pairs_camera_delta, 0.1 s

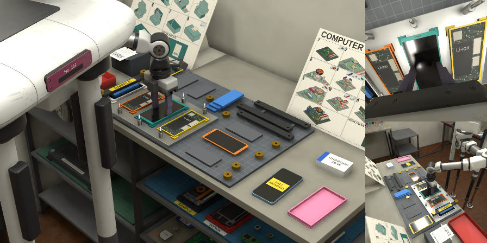R -68 -46 1984, 2 84 54, 69 38 -61, 52. Base. Camera 1929, -2 -84 -54

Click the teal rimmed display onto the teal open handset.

position x=+0 y=-5 z=-3 rotation rx=-0.4 ry=+0.3 rz=+0.1 grip=-1 | base forward=+0 left=+0 turn_left=+0.0
